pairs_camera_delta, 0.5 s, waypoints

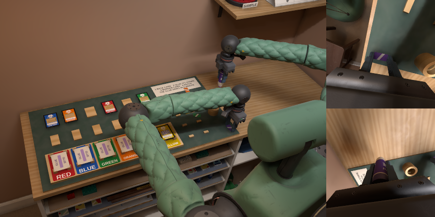R 305 -158 1694, -7 72 69, 39 66 -64, 29. L 328 86 1580, -7 72 69, -46 -64 61, 38. Base. Camera 1163, 7 -72 -69

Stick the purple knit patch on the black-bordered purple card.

R: position x=+0 y=+0 z=-1 grip=-8 | L: position x=-64 y=-20 z=-44 rotation rx=-0.9 ry=+12.6 rz=+12.5 grip=-2 | base forward=+0 left=+0 turn_left=+0.0
